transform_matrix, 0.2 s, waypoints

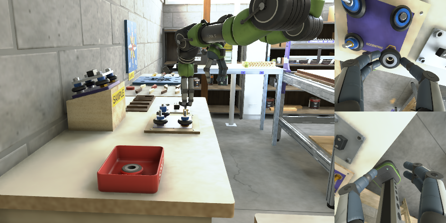R 452 -374 126, 0 0 -100, -45 -89 0, 58, tips 0 -38 145, 12 37 146, -12 37 147. L 501 -118 76, -2 3 -100, 47 -88 -4, 41, tips 0 30 144, 12 -28 146, -12 -28 147. Base. Camera 176 871 291, 36 -90 -24, -93 -37 0
right matrix: 0.894 -0.448 -0.003 0.452 -0.448 -0.894 -0.001 -0.374 -0.003 0.002 -1.000 0.126; gripper: 0.058; thumb: 0.000 -0.038 0.145; index: 0.012 0.037 0.146; middle: -0.012 0.037 0.147
left matrix: 0.883 0.469 -0.018 0.501 0.469 -0.882 0.033 -0.118 -0.001 -0.038 -0.999 0.076; gripper: 0.041; thumb: 0.000 0.030 0.144; index: 0.012 -0.028 0.146; middle: -0.012 -0.028 0.147
base: 0.000 0.000 0.000

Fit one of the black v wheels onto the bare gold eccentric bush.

right matrix: 0.898 -0.441 0.007 0.451 -0.440 -0.898 -0.011 -0.374 0.011 0.007 -1.000 0.127; thumb: 0.000 -0.038 0.146; index: 0.012 0.037 0.147
left matrix: 0.877 0.479 -0.023 0.501 0.480 -0.877 0.035 -0.118 -0.004 -0.041 -0.999 0.065; gripper: 0.026; thumb: 0.000 0.009 0.138; index: 0.012 -0.009 0.140; middle: -0.012 -0.010 0.142
base: 0.001 0.000 0.000
